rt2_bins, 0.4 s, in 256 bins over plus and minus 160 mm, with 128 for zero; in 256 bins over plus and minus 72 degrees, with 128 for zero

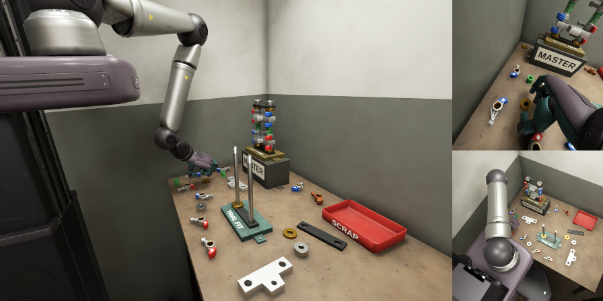R 335 239 31, 5 34 -94, 99 -10 1, 29, tips 17 17 107, 16 77 107, 6 43 74, -10 40 66, -21 39 59. Base. Camera 165 -512 372, 33 89 -30, 93 -36 -6

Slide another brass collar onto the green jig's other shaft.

0 130 128 123 128 128 128 179 128 128 128 128 128 128 128 128 128 128 128 128 128 128 128 128 128 128
